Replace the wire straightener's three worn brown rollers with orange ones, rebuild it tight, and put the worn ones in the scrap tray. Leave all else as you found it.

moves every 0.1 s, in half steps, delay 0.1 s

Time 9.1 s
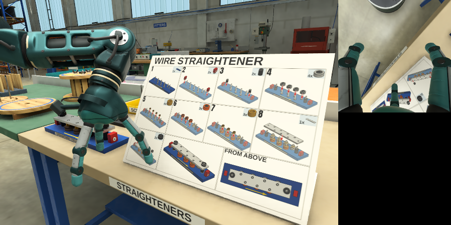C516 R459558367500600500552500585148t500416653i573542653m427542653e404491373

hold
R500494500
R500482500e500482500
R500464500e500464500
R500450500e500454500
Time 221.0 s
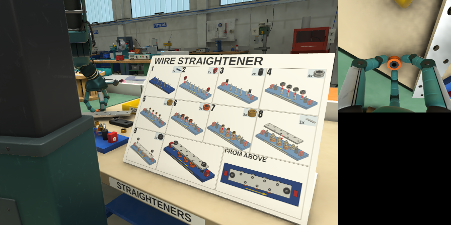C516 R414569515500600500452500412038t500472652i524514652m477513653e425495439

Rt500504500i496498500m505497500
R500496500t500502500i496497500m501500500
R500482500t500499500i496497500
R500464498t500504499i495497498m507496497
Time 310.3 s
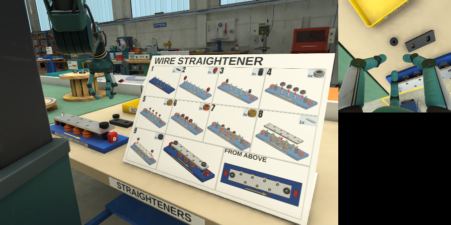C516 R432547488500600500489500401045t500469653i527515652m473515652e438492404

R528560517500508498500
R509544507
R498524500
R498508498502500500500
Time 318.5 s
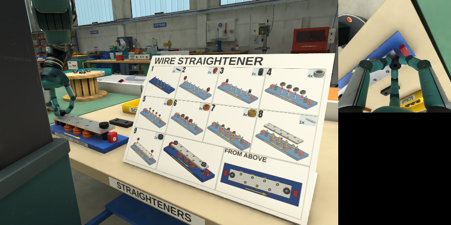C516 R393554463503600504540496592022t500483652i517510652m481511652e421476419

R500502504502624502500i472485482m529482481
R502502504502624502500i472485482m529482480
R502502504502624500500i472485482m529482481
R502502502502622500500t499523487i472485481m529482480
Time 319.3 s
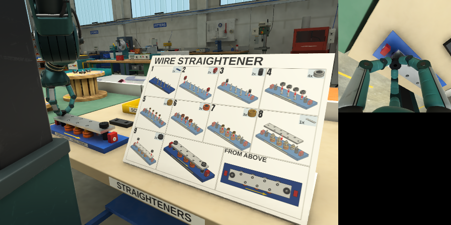C516 R393554464503600497585496447022t500483652i517510652m481511652e431495396

R502502500502566498500i472485481m529482480
R502502500502536498500i472485481m529482480
Rt499520489i475487484m526484483
Rt499516492i479490489m521486488
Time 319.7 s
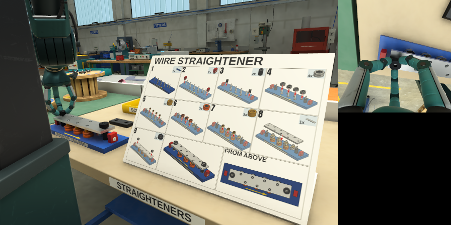C516 R394554464502600497556496417022t500483652i517510652m481511652e430497391

Rt499516492i479490488m521486487
Rt500512494i484492492m517489491
R500500498t500504499i494497498m506496498
R500500496498494500500t500499500i500500499m499500500
R500500496498470500500t500499500i501500500
R500500496498442500500t500499499i501501499m499501499
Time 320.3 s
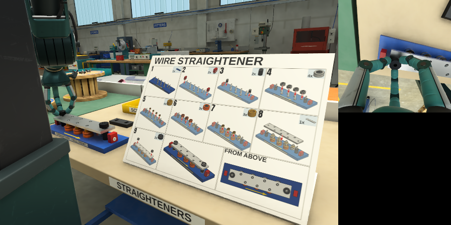C516 R394554464502600497558496418025t500481653i519511652m480511653e430497391

R500500496500412500500t500499499i501501500m498501500
R500500498500392500500t500494499i505503500m495503500
R500500500500382500500t500494499i505503500m496502500
R502498502500380502500t500494500i503502500m498501500
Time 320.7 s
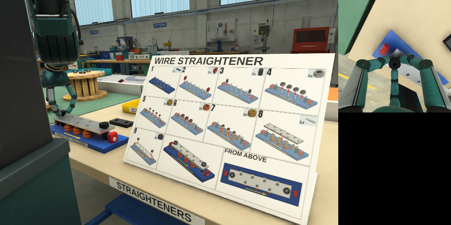C516 R394555463505600498592495461032t500477652i521512652m478513652e431495396

R500498502500380502500t500498500
R500498502500380500500
R500500502500380500500
R500498502498382500500
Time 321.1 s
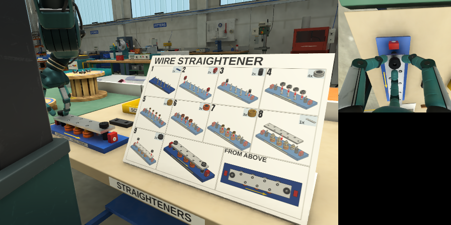C516 R394554463504600503590495543039t500472652i524514652m476514652e428488407

R500498500498382500500
R500498500500382500500
R500500500500380500500
R500498500500382498500
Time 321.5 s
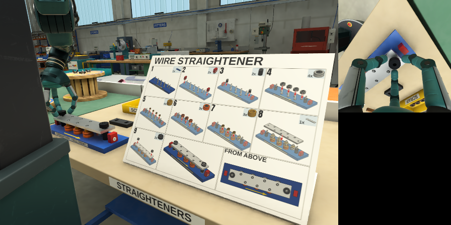C516 R394555463501600505528495596039t500472652i524514652m476514652e421476419

R498498500500380498500
R500498500500380500500
R500498500500380500500
R500500498500382498500
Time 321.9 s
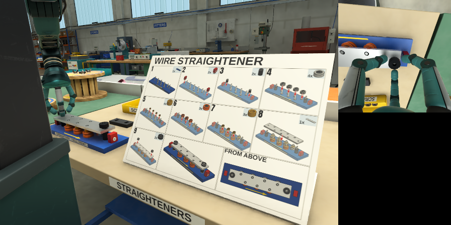C516 R394554464497600504447495585039t500472652i524514652m476514652e413468423

R498500500502382498500
R500500500502382500500
R500502500502380500500
R500502500500380500500
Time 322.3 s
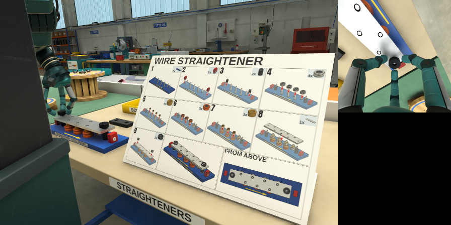C516 R394554464495600500402495518039t500472652i524514652m476514652e413479412

R500500500500380498500
R500500500502380500500
R500502498502382500500
R500502498502382500500
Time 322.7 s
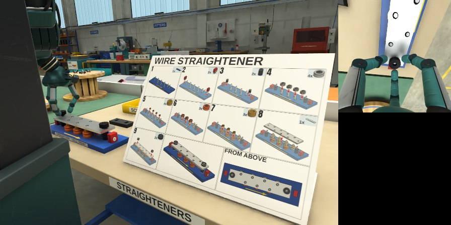C516 R394554464497600496421495439039t500472652i524514652m476514652e418490400

R500500498500382502500
R500500500500384502500
R502500502502398502500
R500500502502418502500
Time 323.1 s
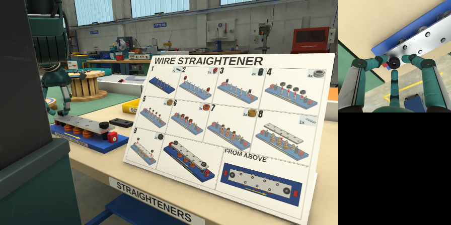C516 R394554463500600495492495400039t500472652i524514652m476514652e426496392

R500500500502452500500
hold
R500500500500498500500
R500500500
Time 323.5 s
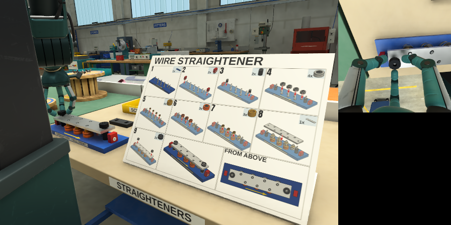C516 R394554463502600496530496405039t500472652i524514652m476514652e428497390

Rt500502500i498499500m502499500
Rt500504500i497498500m504498500
Ri497498500
R500500500498502502500t500504500i496498500m504498500
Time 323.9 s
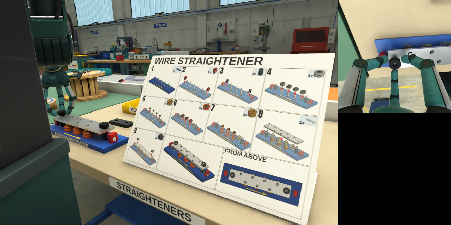C516 R394554464502600496530496405034t500475652i522513652m478513652e428497390

Rt500504500i497498500m504498500
R500500500500502500500t500504500i496498500m504498500
R502500500500506500500t500504500i499499500m504498500
R502500500500530500500t500504498i494497497m506496497
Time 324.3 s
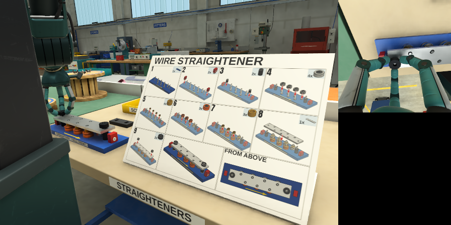C516 R394554464501600496529496404027t500479652i519511653m481511653e428497390

R502500498500558500500t500512494i483490491m517490490
R500502498500588498500t500520489i474485484m527484482
R500500500500608498500t500522488i474485483m528484481
R500498500500618500500
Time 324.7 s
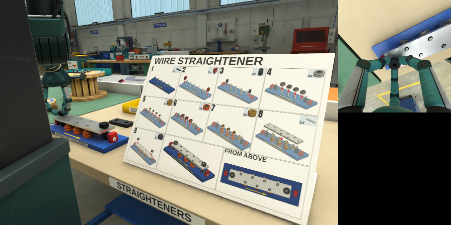C516 R394555463499600495483495402023t500480651i517510651m483510652e426496391

R500498500500620500500
R500498500500620500500
R500498500500620498500
R500498500500618500500
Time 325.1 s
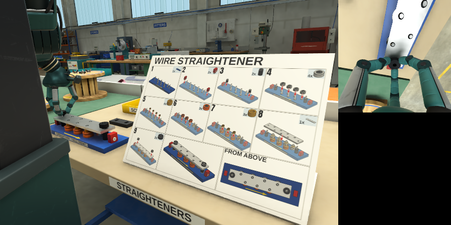C516 R394555463496600498415495447023t500481651i517510651m483510652e419490399

R500498500500618500500
R500498500498620500500
R498498500498620500500
R500498500500620500500
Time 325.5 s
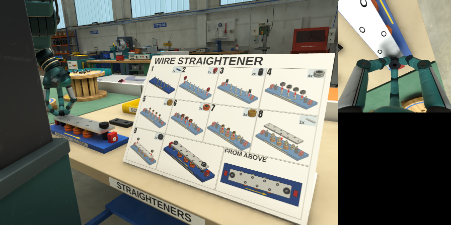C516 R394555463496600502404495528023t500481651i517510651m483510652e413480411

R500498500500618500500
R500498500500618500500
R500500500500618502500
R500500502500620502500
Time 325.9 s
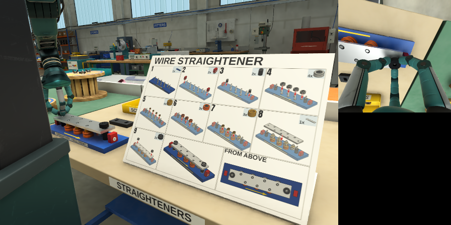C516 R394555463499600505456495590023t500481651i517510651m483510652e412468422

R500500502500620502500
R500500502500620500500
R500500502500618500500
R500500502502618502500
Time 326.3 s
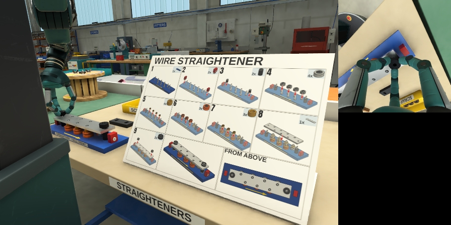C516 R394555463503600504537495593023t500481651i517510651m483510652e421475420

R500500502502620502500
R500500502502620500500
R502500502500618500500
R502500500502620500500
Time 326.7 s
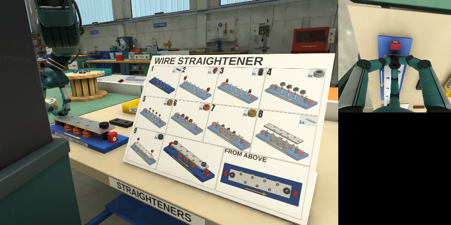C516 R394555463505600501594495534023t500481651i517510651m483510652e428487408

R502500500502620500500
R502500500502618500500
R502500500500616500500
R502500500500602500500
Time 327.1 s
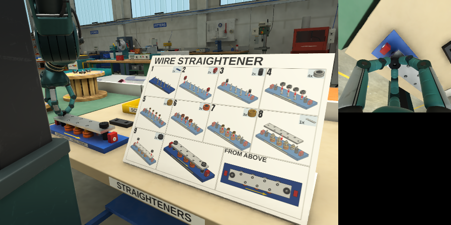C516 R394555463504600497588495453023t500481651i517510651m483510652e431495396

R502500500502580500500
R500500500502546500500
hold
R500500500500504500500
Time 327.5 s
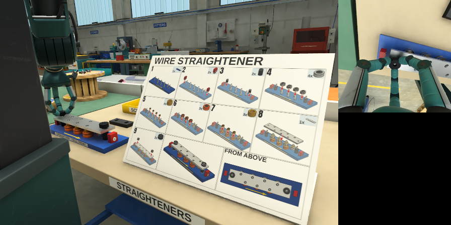C516 R394555464502600496557496418022t500481651i517510651m483510652e430497391

hold
hold
Rt500515493i480489488m521487487
R500500500500494500500t500505498i493496497m508495497
R500500500500470500500t500499500i501500500m499500500
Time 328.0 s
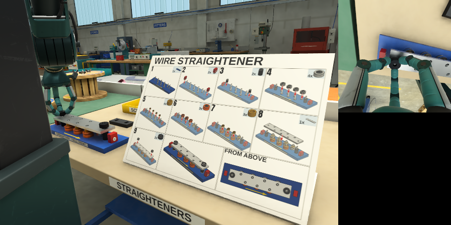C516 R394555464502600496556496417023t500481651i517510651m483510652e430497391

R502500498500440500500t500499500
R502502498498410500500t500498500i501501500m499501500
R500502498498392500500t500498500i501501500m499501500
R500500500500382500500t500498500i503502500m497502500
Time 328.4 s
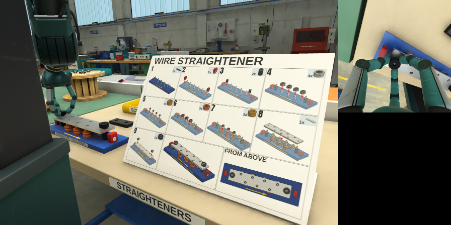C516 R394555463504600497582495444028t500478652i519511652m481511652e431496394

R500498500500380500500t500498499
R500498502500380502500t500499499
R500498502500380502500t500499500m498501500
R500500502500382500500t500499501i501501500
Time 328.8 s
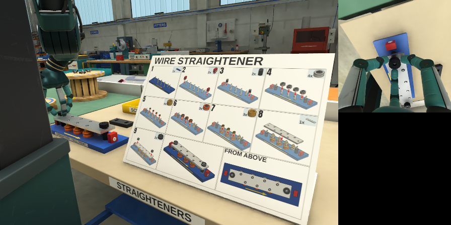C516 R394555463505600501597495523033t500475651i522513652m478513652e429490404

R500500500500380500500t500498501
R500498500498382500500i501501501
R500498500498380500500
R498498500500382498500
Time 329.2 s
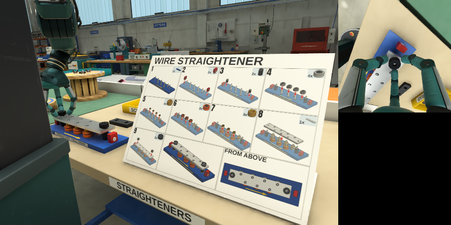C516 R394555463502600504548495588036t500474652i523513652m477513652e423479416

R500498500500380498500
R500498500500380500500
R500498500500380500500
R500500498500382500500
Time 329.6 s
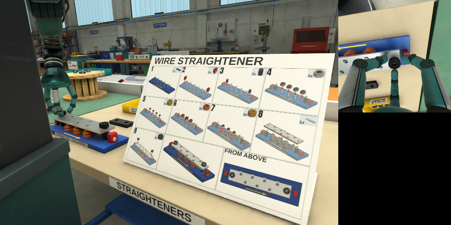C516 R394555464498600505466495594037t500473652i523514653m477513652e414467424

R500500498500382498500
R500500498500382498500
R498502500502380500500
R500502500502380500500
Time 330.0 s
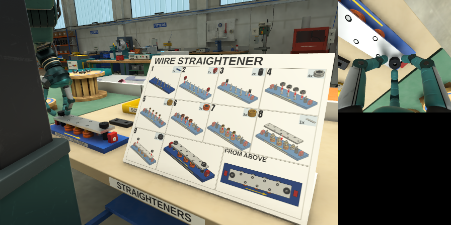C516 R394554463496600501408495538037t500473652i523514653m477513652e412475415

R500502498502380500500
R500500500502382500500
R500500498500382500500
R500500500502380500500
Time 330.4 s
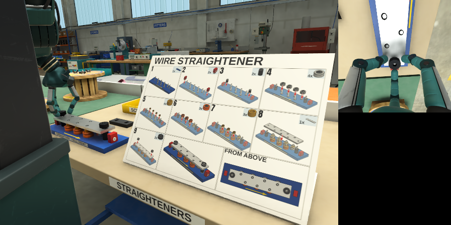C516 R394555463495600498410495457037t500473652i523514653m477513652e416488402

R500502500502380500500
R500502500502382500500
R500500500500384500500
R502500500500398500500
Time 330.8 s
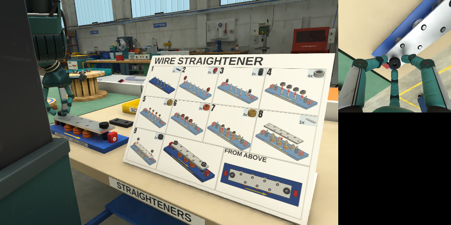C516 R394555463499600495472495404037t500473652i523514653m477513652e424495393

R502500500502418502500
R500500500502452502500
hold
R500500500
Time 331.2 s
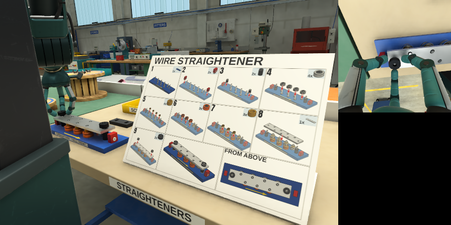C516 R394555464501600496529496404037t500473652i523514653m477513652e428497390

hold
Rt500502501i497498500m502499500
Rt500504501i495497500m504498500
Rt500504500
R500500498498502500500t500506500i495497500m504498500
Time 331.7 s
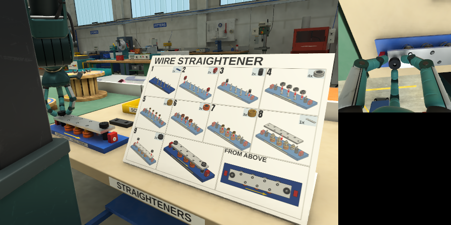C516 R394555464501600496530496405033t500475653i521512653m478512652e429497390

Rt500506500i495497500m504498500
R500500500500502500500t500501500i497499500m504497500
R500502500500506500500t500505497i493496496m506496497
R500502498500530500500t500514493i482489489m517490490
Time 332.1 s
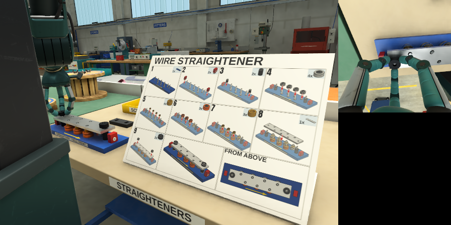C516 R394554464501600495529495404026t500479653i518511654m481511653e429497390

R500500500500560500500t500521489i474485483m525485484
R500500500500590500500t500517492i479488488m520488488
R500500500500608500500t500519490i477487485m522487486
R500498498500618498500t500521489i474485483m525486484
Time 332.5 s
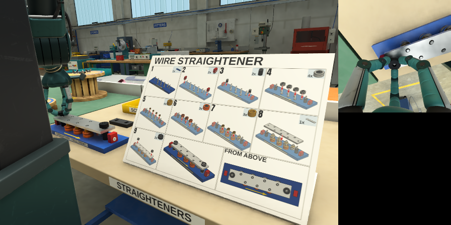C516 R394555463499600495492495400023t500480652i517510652m483510652e426496391

R500498500500620498500t500523488i472484481m527484482
R500500500500620500500m527484481
R498498500500620500500
R498498500500618500500
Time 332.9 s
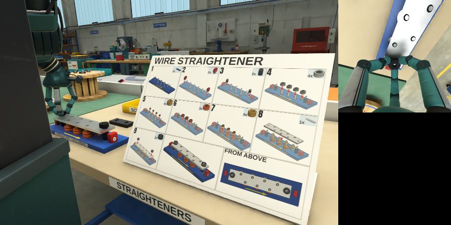C516 R394555463496600498421495439022t500481652i517510652m483510652e419491399

R498498500498618500500
R500498500498618500500
R500498500500618500500
R500498500500618500500
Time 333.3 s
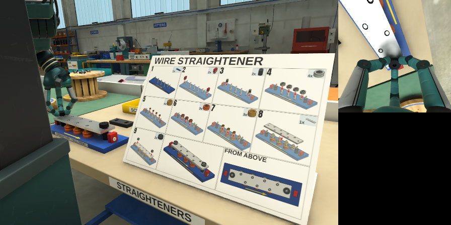C516 R394555463496600501402495517022t500481652i517510652m483510652e413479411

R500498500500620502500
R500498502500620502500
R500500502500620500500
R500500502500620500500
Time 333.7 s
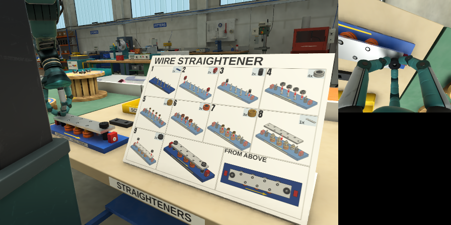C516 R394555463498600504447495585022t500481652i517510652m483510652e413468422

R500500502500620502500
R500500502500618502500
R502500500500618502500
R502500500502620500500
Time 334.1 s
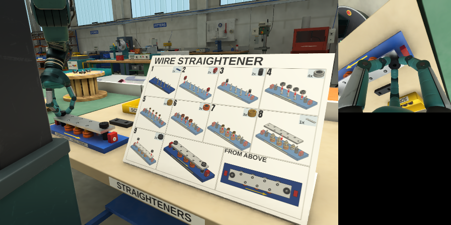C516 R394555463502600504527496596022t500481652i517510652m483510652e420475420

R502500500502620500500
R502500500502618500500
R502500500500618500500
R502500500500620500500
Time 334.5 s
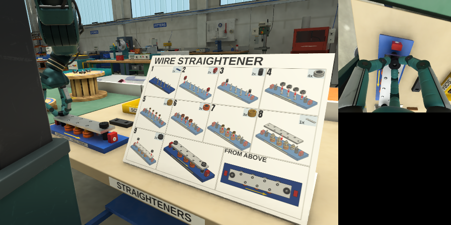C516 R394555463505600502590495544022t500481652i517510652m483510652e428487408

R502500500502620500500
R502500498502620498500
R502500498502616498500
R502500498502602498500
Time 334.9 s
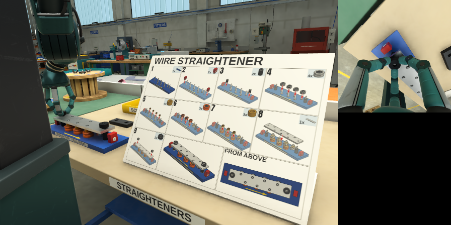C516 R394555464504600497593495462022t500481652i517510652m483510652e431495397

R500500498502582498500
R500500498502548498500
hold
hold
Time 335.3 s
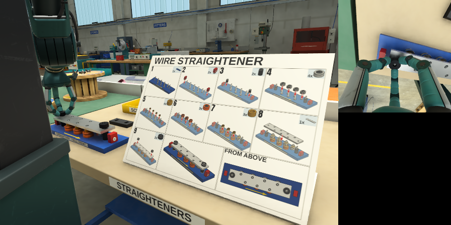C516 R394555464502600496557495418022t500481652i517510652m483510652e430497391

hold
Rt500511495i485491492m515491492
R500500498498494498500t500499500i499500500m501500500
R500500498498470498500i501500500m499500500
